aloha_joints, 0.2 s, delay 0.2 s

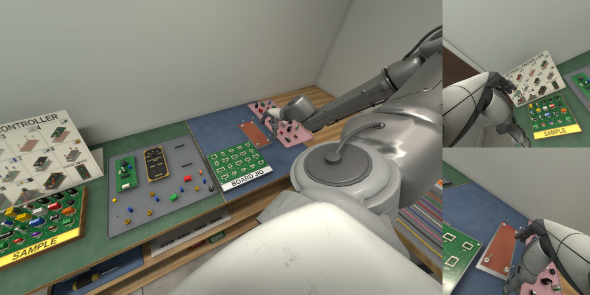R joints 62 112 -118 116 -7 -21 121, 430 -604 98, 4 -1 -100, 94 -35 4, 99, tips 9 -7 134, 25 108 136, 6 109 135, -10 44 71. L joints 52 73 -16 126 73 -100 54, 579 344 418, 0 0 -100, -100 0 0, 104, tips 9 10 133, 25 -112 135, 6 -113 135, -11 -113 131. Torso joints 820. Base. Head -39 48. Camera 114 -51 636, 51 -42 -75, -63 -77 0
[0.913, 1.280, -0.284, 2.201, 1.280, -1.741, 0.939, 1.00, 0.009, 0.010, 0.133, 0.025, -0.112, 0.135, 0.006, -0.113, 0.135, -0.011, -0.113, 0.131, 1.089, 1.951, -2.068, 2.023, -0.122, -0.368, 2.111, 0.95, 0.009, -0.007, 0.134, 0.025, 0.108, 0.136, 0.006, 0.109, 0.135, -0.010, 0.044, 0.071, 0.820, 0.000, 0.000, 0.000, -0.686, 0.844]

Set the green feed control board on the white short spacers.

[0.913, 1.281, -0.284, 2.201, 1.280, -1.741, 0.939, 1.00, 0.009, 0.010, 0.133, 0.025, -0.112, 0.135, 0.006, -0.113, 0.135, -0.011, -0.113, 0.131, 1.103, 1.858, -2.004, 2.130, -0.046, -0.421, 1.902, 0.73, 0.011, 0.004, 0.134, 0.025, 0.097, 0.135, 0.006, 0.098, 0.135, -0.010, 0.044, 0.070, 0.820, 0.000, 0.000, 0.000, -0.684, 0.844]
